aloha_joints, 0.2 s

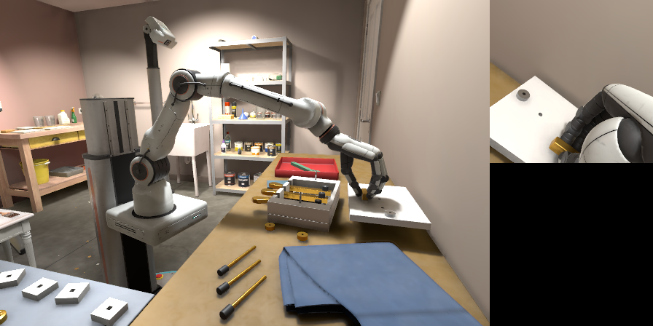R joints -14 26 82 -4 29 -13, 797 212 95, 16 4 -99, 94 29 16, 9, tips 22 53 176, 31 84 179, 6 83 179, -18 78 173, -39 80 155. Torso joints 375. Base. Camera 931 -649 385, -54 81 -24, 84 55 -2
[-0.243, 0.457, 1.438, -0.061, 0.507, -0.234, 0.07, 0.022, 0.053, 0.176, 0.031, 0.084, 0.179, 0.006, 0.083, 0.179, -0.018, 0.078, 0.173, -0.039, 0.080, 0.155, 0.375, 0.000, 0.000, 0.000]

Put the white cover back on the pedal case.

[-0.243, 0.453, 1.441, -0.057, 0.500, -0.234, 0.00, 0.025, 0.083, 0.164, 0.029, 0.065, 0.171, 0.006, 0.072, 0.174, -0.018, 0.077, 0.173, -0.039, 0.080, 0.155, 0.375, 0.000, 0.000, 0.000]
